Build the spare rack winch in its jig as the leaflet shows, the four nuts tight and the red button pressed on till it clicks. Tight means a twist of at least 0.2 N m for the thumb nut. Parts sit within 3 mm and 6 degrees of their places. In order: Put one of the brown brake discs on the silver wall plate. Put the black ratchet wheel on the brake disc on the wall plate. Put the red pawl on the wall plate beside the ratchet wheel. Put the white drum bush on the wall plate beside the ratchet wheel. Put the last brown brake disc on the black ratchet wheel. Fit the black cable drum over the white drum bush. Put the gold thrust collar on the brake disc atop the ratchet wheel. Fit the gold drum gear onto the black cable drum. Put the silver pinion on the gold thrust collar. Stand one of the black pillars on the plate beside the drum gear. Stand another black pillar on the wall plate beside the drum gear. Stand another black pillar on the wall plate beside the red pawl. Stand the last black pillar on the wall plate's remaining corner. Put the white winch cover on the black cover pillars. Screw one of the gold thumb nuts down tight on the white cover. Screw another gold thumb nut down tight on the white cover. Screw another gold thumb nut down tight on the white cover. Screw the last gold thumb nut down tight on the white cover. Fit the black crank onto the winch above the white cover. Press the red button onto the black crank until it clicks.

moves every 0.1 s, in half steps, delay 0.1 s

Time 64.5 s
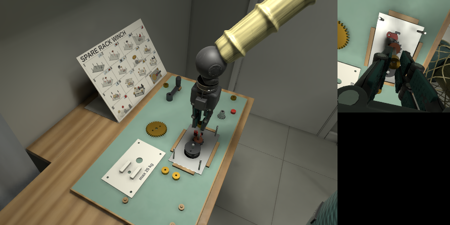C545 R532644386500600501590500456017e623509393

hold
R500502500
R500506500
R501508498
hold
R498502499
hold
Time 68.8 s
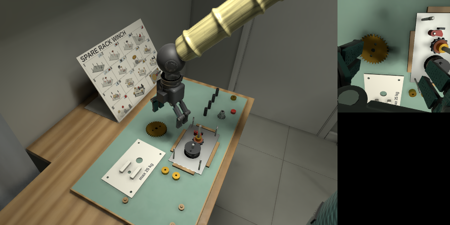C545 R503650397501600499572499431106e600519393

R443556522501516503500e439546505
R463544515502510501500e458536506
R483534508502506501500
R495518502
hold
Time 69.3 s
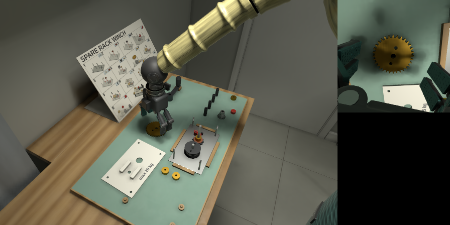C545 R492662401501600500564499423109e585529393

hold
hold
hold
R502520501500500500487
R501540503
R501542503
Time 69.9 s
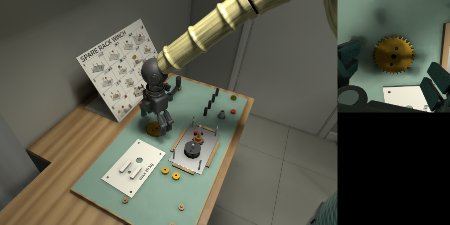C545 R493664401500600500564500423109e584530393

R500526500
R501512498
R501504498
hold
R500500500500500500477
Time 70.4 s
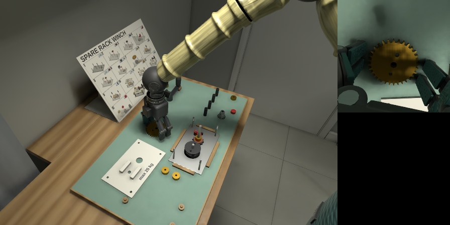C545 R493671401500600500564500423096e581533393

hold
hold
R500500500
hold
R500500500500500500491
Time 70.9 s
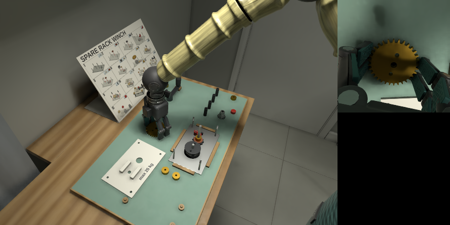C545 R493671401500600500564500423081e582533393

hold
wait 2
R501478498e512490503
R504456495500498500500e524478499
R519438482500492500500e540460493
R536428465500486500500e553450488
